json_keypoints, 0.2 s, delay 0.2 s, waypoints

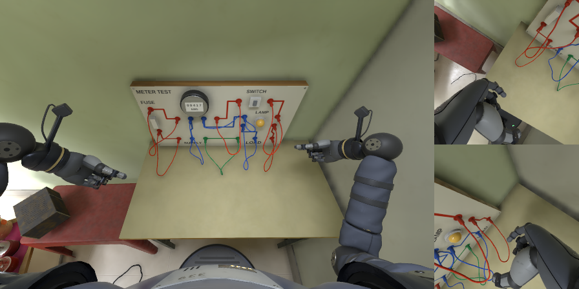R 490 -311 214, 29 84 -46, 45 -55 -71, 47, tips 15 4 124, 15 89 124, 7 43 74, -10 40 66, -22 39 60. L 339 273 279, -12 -81 -57, -37 -49 79, 47, tips 15 -4 123, 15 -89 124, 7 -44 74, -10 -40 66, -22 -39 59. Base. Head 0 52. Camera 126 0 694, 62 0 -78, 0 -100 0
{"right": {"points": [455.7, -411.2, 269.8, 475.4, -292.5, 237.9, 505.4, -328.9, 190.7], "thumb": [15.2, 4.4, 123.5], "index": [14.8, 88.8, 123.9], "middle": [6.5, 43.5, 73.7], "ring": [-9.9, 39.9, 66.2], "little": [-21.7, 38.9, 59.7]}, "left": {"points": [353.4, 370.8, 346.7, 326.9, 256.3, 305.0, 352.1, 289.7, 252.0], "thumb": [15.2, -4.1, 123.2], "index": [14.7, -89.4, 123.7], "middle": [6.6, -43.8, 74.1], "ring": [-10.2, -40.4, 65.6], "little": [-21.7, -39.1, 59.4]}, "base": [0.0, 0.0, 0.000], "head": [0.000, 0.901]}

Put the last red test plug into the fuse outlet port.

{"right": {"points": [467.5, -423.8, 266.4, 490.7, -302.5, 249.2, 519.9, -334.0, 197.5], "thumb": [15.2, 4.3, 123.5], "index": [14.6, 89.6, 124.6], "middle": [6.5, 43.7, 73.0], "ring": [-10.0, 40.6, 65.3], "little": [-22.0, 40.0, 58.4]}, "left": {"points": [353.4, 370.8, 346.6, 327.0, 256.5, 304.8, 352.0, 289.6, 252.2], "thumb": [13.9, -4.6, 123.1], "index": [15.1, -90.1, 123.5], "middle": [6.6, -43.9, 73.5], "ring": [-10.2, -40.5, 65.4], "little": [-21.3, -39.0, 59.6]}, "head": [-0.001, 0.901]}
